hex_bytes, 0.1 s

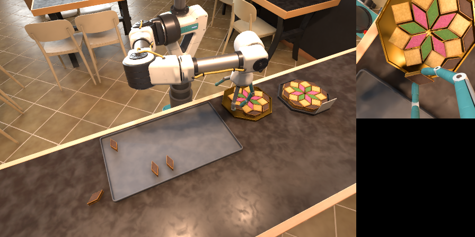R 230 666 627, 5 100 3, 52 0 -85, 105, tips 0 -138 177, 18 10 202, -17 9 201. Base. Camera 721, -3 77 64, 100 4 0

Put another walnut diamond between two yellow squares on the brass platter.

8088128687E57F081C69F800800800800800800800800800800800800
